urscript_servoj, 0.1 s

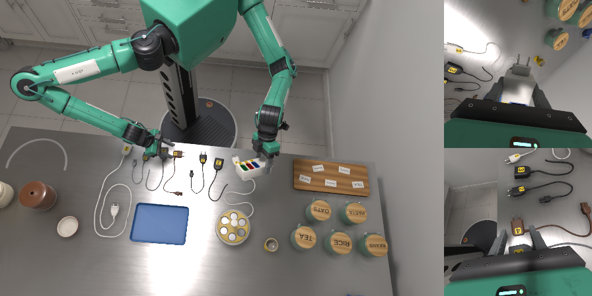R joints 86 118 -141 136 -112 15 -28, 250 -381 54, 49 43 -76, 65 -76 -1, 49. L joints 59 -9 -55 80 -142 85 134, 622 -227 234, 34 -42 -84, 84 -27 47, 58. Torso joints 739. Camera 753 -627 1231, -26 32 -91, 74 68 2
servoj([1.5050, 2.0581, -2.4695, 2.3690, -1.9529, 0.2564, -0.4921]) # right
rq_move(142) # right
servoj([1.0265, -0.1588, -0.9683, 1.3932, -2.4710, 1.4874, 2.3386]) # left
rq_move(122) # left
set_torso([0.739])

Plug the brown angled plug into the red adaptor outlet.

servoj([1.5768, 2.0619, -2.5069, 2.3750, -2.0255, 0.3397, -0.4201]) # right
rq_move(145) # left
